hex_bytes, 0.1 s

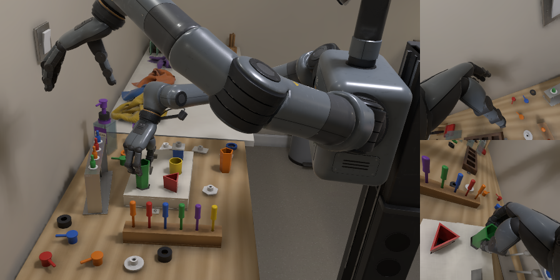R -162 648 1028, -1 100 -1, -49 -1 -87, 33, tips 17 18 124, 25 68 124, 6 68 124, -13 42 57. L -247 302 805, 0 100 0, 98 0 20, 96, tips 17 13 122, 29 -106 123, 6 -107 125, -18 -107 121. Base. Camera 764, 3 47 88, 100 -6 0

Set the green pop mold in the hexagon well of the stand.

806801821800800800CEF800800800800800800800800800800800800800800800800800800000800800800800800800800800800800800800800800800
